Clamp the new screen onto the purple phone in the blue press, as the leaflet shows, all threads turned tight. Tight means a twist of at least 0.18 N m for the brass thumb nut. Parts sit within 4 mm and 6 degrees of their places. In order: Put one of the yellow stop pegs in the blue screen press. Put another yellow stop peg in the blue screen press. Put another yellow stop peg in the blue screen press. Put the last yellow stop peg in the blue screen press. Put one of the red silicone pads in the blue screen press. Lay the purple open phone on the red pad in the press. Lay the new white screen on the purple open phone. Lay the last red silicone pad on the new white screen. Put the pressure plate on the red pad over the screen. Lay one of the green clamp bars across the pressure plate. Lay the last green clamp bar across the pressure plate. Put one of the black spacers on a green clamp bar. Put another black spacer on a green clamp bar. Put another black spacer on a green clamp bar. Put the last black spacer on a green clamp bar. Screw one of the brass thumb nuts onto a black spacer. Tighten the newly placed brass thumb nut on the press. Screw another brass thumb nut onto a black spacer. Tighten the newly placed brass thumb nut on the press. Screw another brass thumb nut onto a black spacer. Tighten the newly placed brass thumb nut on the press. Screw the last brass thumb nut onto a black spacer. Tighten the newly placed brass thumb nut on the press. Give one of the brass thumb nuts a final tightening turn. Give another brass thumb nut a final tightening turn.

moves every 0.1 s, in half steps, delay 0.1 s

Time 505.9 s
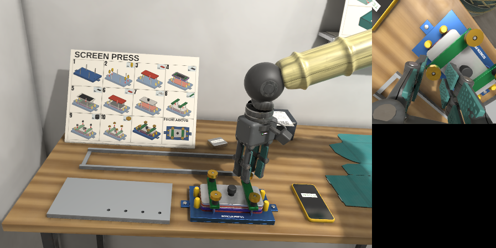C526 R548608412501600501419501442033e658505402

R500500500500418502481
R500500498500456500500
R498498500500508498500e498500502
R498498500500562500500e496496499
R498498500500596500500
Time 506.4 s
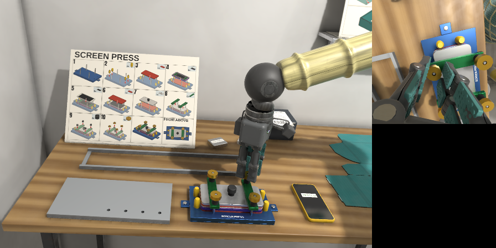C526 R548608412501600501445501417023e659507402

R498498500502606500500e494486497
R498498500502606500500
R498498500502606500500e494486497
R498498500500606500500
R498498500500604500500e494486497
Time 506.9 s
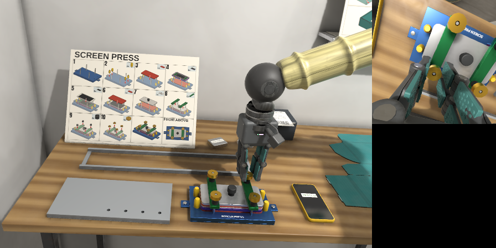C526 R548608412500600501400500499023e658504402

R498498500502606498500
R498498500502606498500e492484497
R498498500500604500500
R500498500500604500500e493482495
R500498500502606500500e491480494
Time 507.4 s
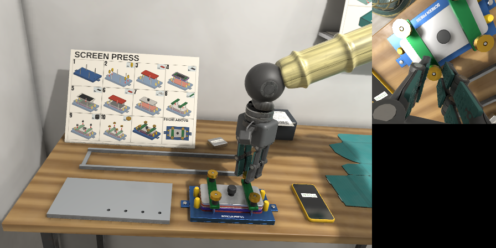C526 R548608412500600500443500582023e656499401

R500498498502606498500
R498498498500606498500e487478496
R498498498500606500500
R498498498500606500490e489478494
R500498498500606500500
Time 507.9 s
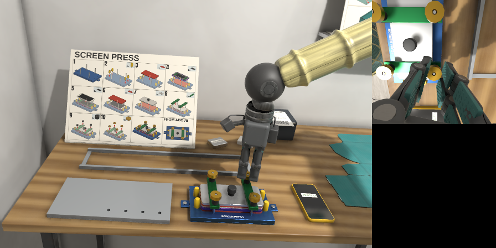C526 R548608412500600501537499593022e652493399

R498498498500604500500e485478493
R498498498500604498500
R498498498500604500500e481472491
R498498498502606500500e481472491
R500498498502606498500
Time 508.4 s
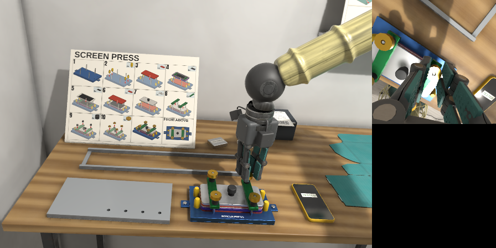C526 R548608412500600501598500521021e648486397

R500498498500604498500e474466487
R498498498500606500500e476470488
R498498498500606500500
R500498498500608500500e465460482
R498498498500610498500e463460480
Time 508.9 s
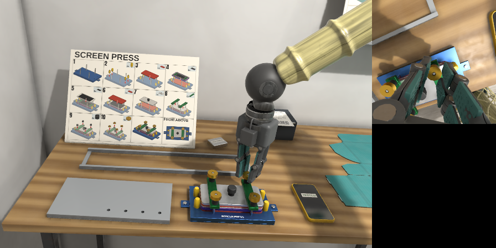C526 R548608412500600501572501431021e641477394

R500498498500610498500e455456478
R500498498500594498500e459460481
R500498498500552498500
hold
R500498498500502500500
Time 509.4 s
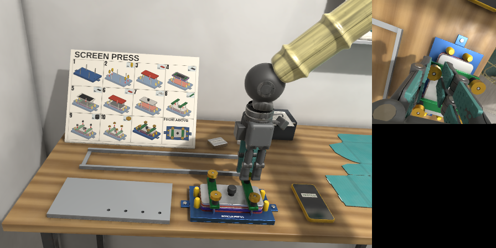C526 R548608412500600501506501400021e632468389

hold
hold
R500498498500498500513
hold
hold
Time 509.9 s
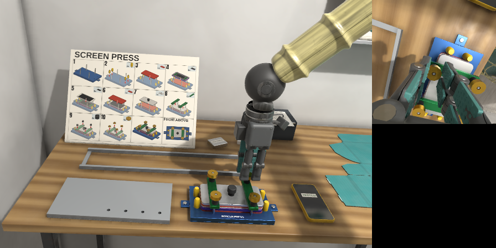C526 R548608412500600501506501400029e632468389

R498498500
R498498500500484500500
R500500500500446500500e524524512
R500500500500414500500e539536519
R500500500500402500500e541542521
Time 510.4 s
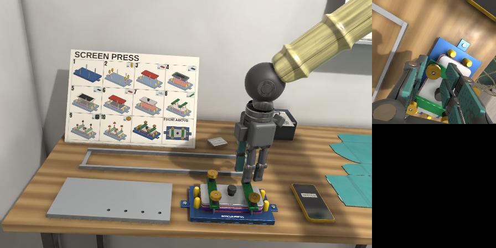C526 R548608412500600501532501405034e634470390

R500500500500400500500
R498500500500400500500e533540518
R498500498498398500500
R500500500498398500500e528538515
R500500500500400500500
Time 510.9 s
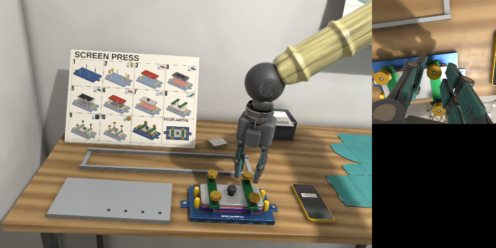C526 R548608412500600501595500469034e643480395

R500500500500400500500e525532510
R498498498500400500500
R500500498500400500500e521530510
R498500500498400500500
R500500500498398500500e517530509
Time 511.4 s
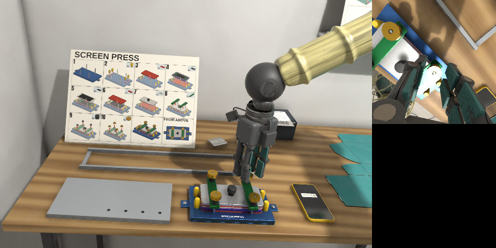C526 R548608412500600501581499558034e650488397

R498500500500398500500
R500500500500400500500e517526507
R500500498500416500500
R500500498500454500500
R498498500500486500500
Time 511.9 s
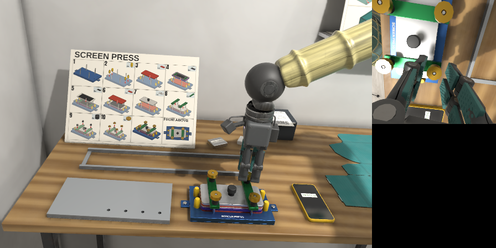C526 R548608412500600501510499599034e653495399

hold
R498500500500500500476
hold
hold
hold
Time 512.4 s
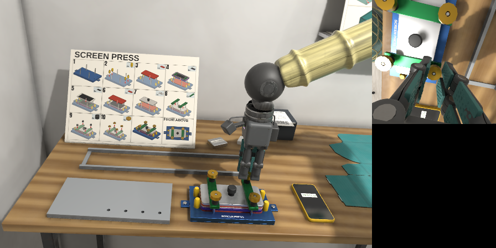C526 R548608412500600501508499600021e653495399

R500500498500510500500
R500500498500536500500e500496500
R500500498500558500500
R500500498500566500500
R500500498500566500500e493486495
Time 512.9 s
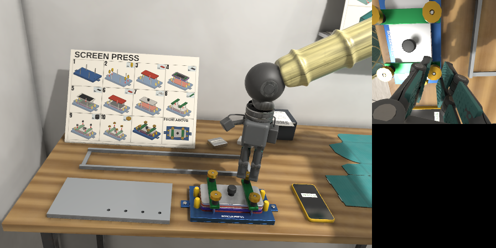C526 R548608412500600501537499593021e653494399

R500500498500566500500
R500500498500566500500e489488496
R498500498500566500500
R498500498500566498500e489484496
R498500498500568498500
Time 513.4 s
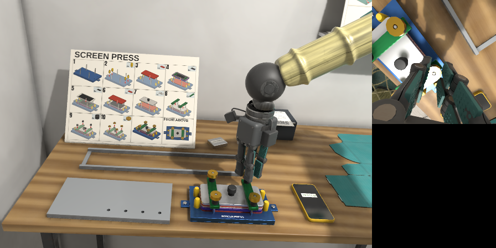C526 R548608412500600501584500555021e650489398

R498500498500568500500e489482494
R500500498500566500500
R500500498500560500500e489484494
R498500498500544500500
R498500500500530500500
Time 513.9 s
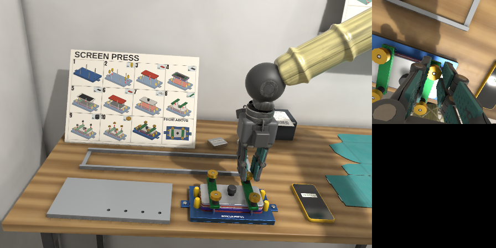C526 R548608412500600501600500501021e647485396

R498498500500524500500e494494499
R500500500500490500500
hold
hold
hold
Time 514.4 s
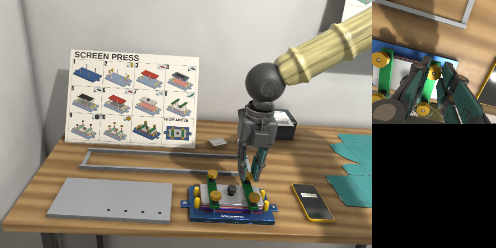C526 R548608412500600501600500498021e647484396

hold
R498500500500500500515
hold
hold
R500498498
R500490498
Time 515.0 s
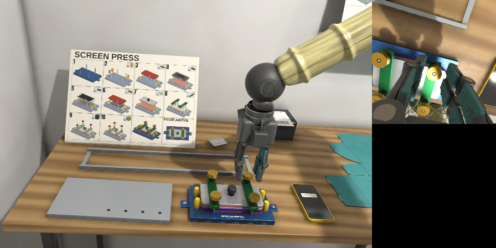C526 R548608412500600501600500498036e647484396

R496478497
R491470492500484500500
R488466488500456500500e511500496
R483470483500430500500e512512502
R479478480500416500500e505516507
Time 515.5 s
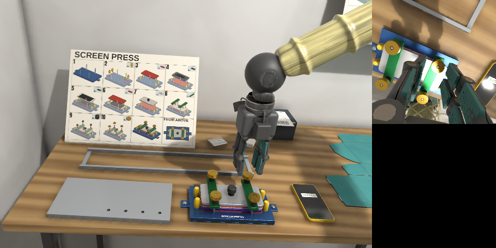C526 R546602410500600501598500519036e648483395

R477486480500410500500e500516510
R475490478500408500500e496518511
R475494478500408502500e496518511
R476496476498408502500e492518513
R476498476498408500500e487518514
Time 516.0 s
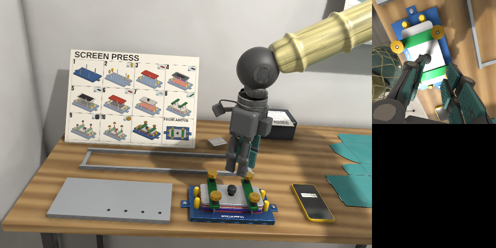C526 R540598404499600501551500586036e648487397

R476500476500408500500e486520514
R475502478500408502500e484522513
R475502478500406502500e484518513
R475504478500406502500e482518513
R476506476500408502500e480520513
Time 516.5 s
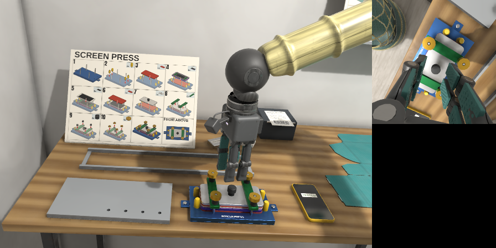C526 R533599398499600500467500594036e644492401

R476510476500408500500e479522515
R477512478500408500500e477524514
R479518482498410502500e480522513
R481524483498410502500e479526515
R486528486500428500500e481526515
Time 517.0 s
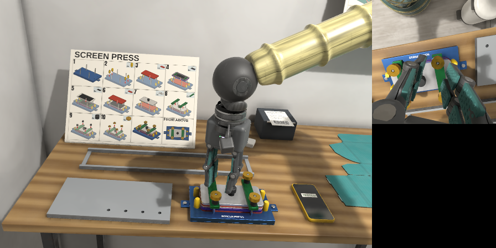C526 R527602393500600499407500538036e638497405

R490530490500460500500
R495526495
R498516498
hold
R500502500
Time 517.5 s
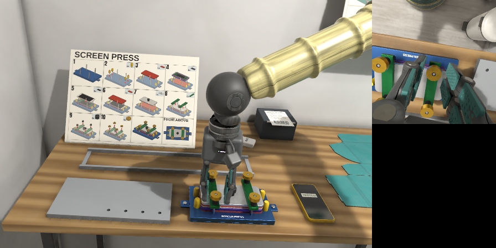C526 R525609391501600499401501512036e633502407

hold
hold
hold
R498498498500498500474
hold
hold
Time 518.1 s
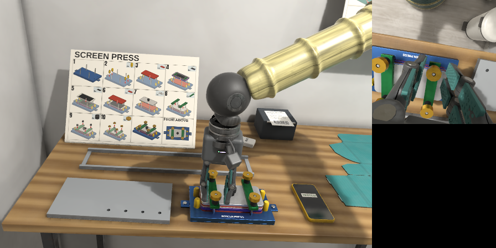C526 R525609391500600499401501512032e633502407

R500500500
hold
hold
R498500498500516500500
R498500498502542500500e498494498
R498500498502560500500
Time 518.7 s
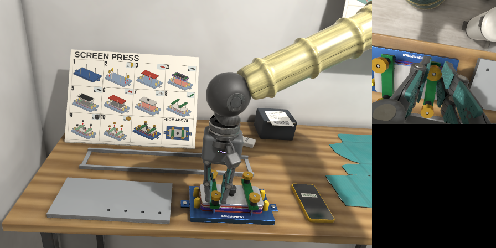C526 R525609391501600499401501516021e633502407

R500500498500566500500
R500500498500568498500e494490497
R500500498500566498500
R498500498500566498500
R498500498500568498500e491482494
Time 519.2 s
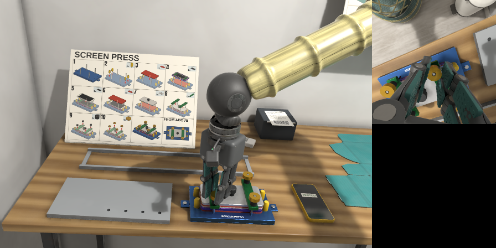C526 R525609391500600499427500568021e632499406

R498500498500568498500
R500500498500566498500e492490497
R500500498500566498500
R500500498500568498500
R500500498500558498500e493486495
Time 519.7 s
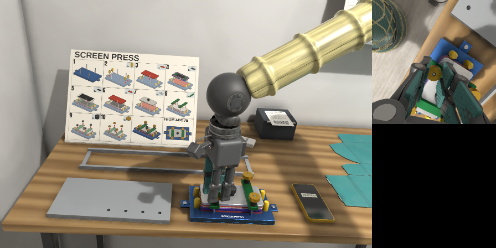C526 R525609391500600500479500598021e630495405

R500500498500540498500
R500500498500528500500
R500500498500524500500
R500500498500496500500
hold
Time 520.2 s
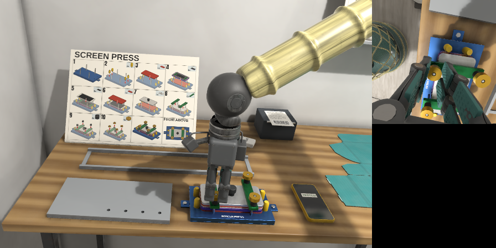C526 R525609391500600500515500599021e629492404

hold
hold
hold
R500500500500500500515
hold
hold
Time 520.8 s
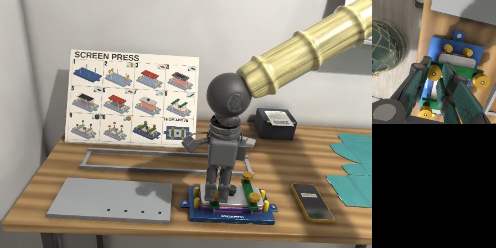C526 R525609391500600500510500600024e629492404

R498498500
R498496500
R500484500
R499470504500494500500e515496496
R499460518500466500500e523502498
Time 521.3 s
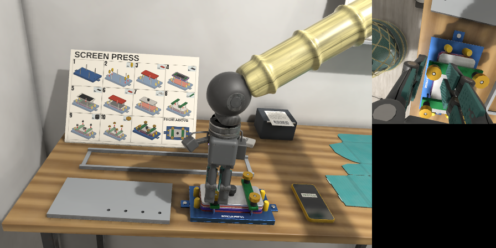C526 R525608391500600500510500600036e629491403

R499460532500434500500e528510501
R499472542500416502500e526520504
R500486549500412502500e523526508
R499496553500410500500e516536513
R499508553500406500500e512538514
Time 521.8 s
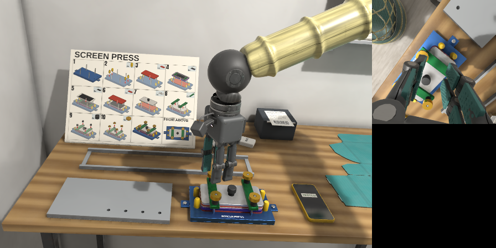C526 R525599400500600500454500589036e636494404

R498522546500406502500e508538513
R498534536500412502500e502540514
R500536524502440502500e500534512
R500532512502472500500e499522508
R499522504502492500500e499510504
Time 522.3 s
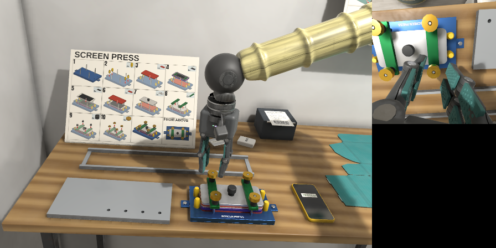C526 R525605411500600499405500532036e637505407

R498510500
R500504498500500500500
R500502498
hold
hold
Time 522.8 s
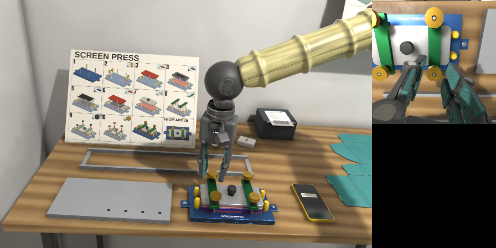C526 R525609412500600500404500528036e637506408

R498498500500500500474
hold
hold
hold
R498500500500512500500
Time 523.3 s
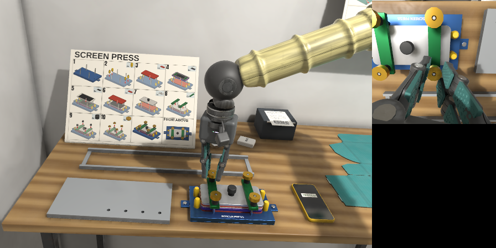C526 R525609412500600500404500528022e637506408

R498500500500538500500
R498500500500558500500e498490498
R498500500500566500500
R498500500500568500500e494488497
R498500500500568498500
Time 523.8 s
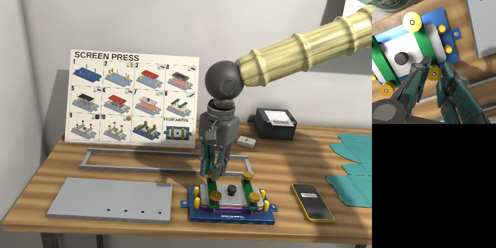C526 R525609412499600500425500566021e636504408

R498500500500566498500e492488497
R498500500500566498500
R498500500502566500500e495486495
R498500500502566500500
R500500500500568500500e493484495
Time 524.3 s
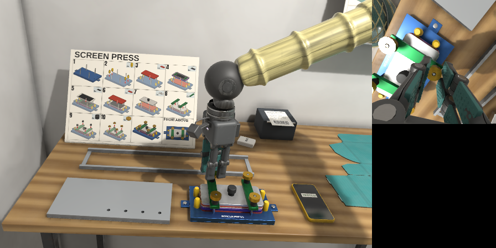C526 R525609412500600500476500597021e634500406

R498500500500568498500e492486497
R498500500500558498500
R498500500500542500500
R498500500500500500500
hold
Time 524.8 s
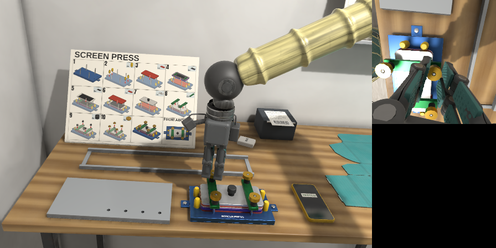C526 R525609412500600500523500597022e632497405

hold
hold
hold
R500500500500498500515
hold
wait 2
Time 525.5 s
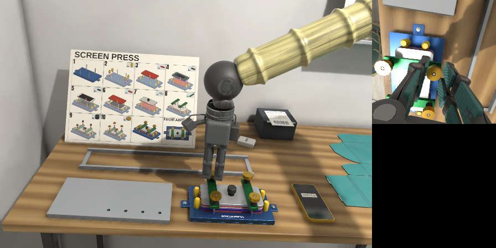C526 R525609412500600500516500599034e632497405

hold
R500490498
R501476496e511494496
R510460490500482500500e526492492
R522452479500454500500e540494491
